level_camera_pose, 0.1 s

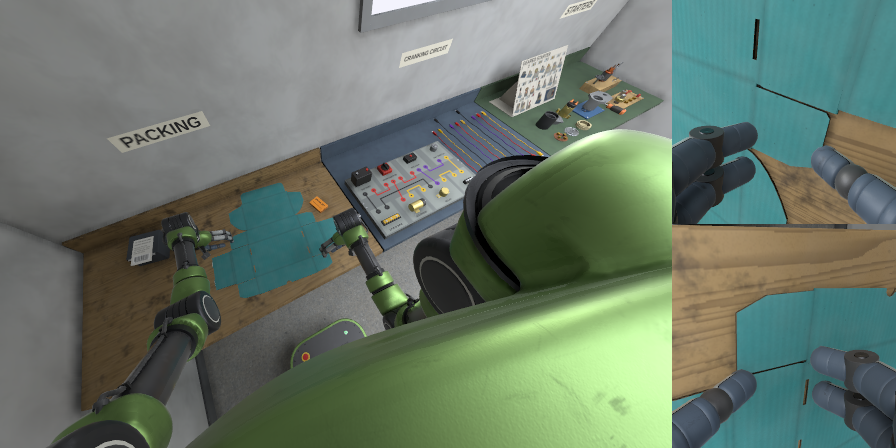R -27 853 358, -51 84 -18, -71 -53 -46, 32, tips 0 -25 146, 12 24 146, -12 24 147. L -462 855 400, 42 84 33, -77 53 -36, 32, tips 0 25 145, 12 -24 147, -12 -24 147. Base. Camera 919, 0 87 50, 100 0 0
R493713340449584482429447454032t500500500i500500500m500500500 L385714350542584533423553464032t500500500i500500500m500500500 B500500500

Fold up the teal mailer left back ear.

R493714340449584482429447454033i500501500 L384714350542584533423553464032i500500499m500500499
